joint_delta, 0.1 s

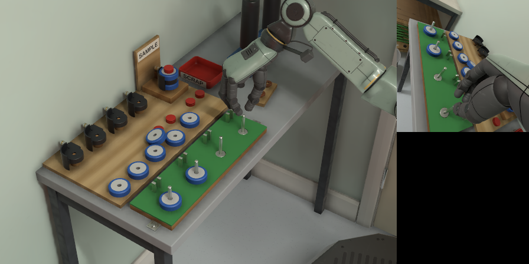R joints 18 -8 126 28 -92 -42, 463 -8 101, 1 1 -100, 85 53 1, 8, tips 20 43 149, 31 70 150, 8 69 150, -13 49 80. Torso joints 632. Base. Camera 195 1219 1071, 23 -73 -64, -96 -29 0

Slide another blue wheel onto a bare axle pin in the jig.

R502499501499496499492t499504500i500495500m500495500r500500500 B500500500
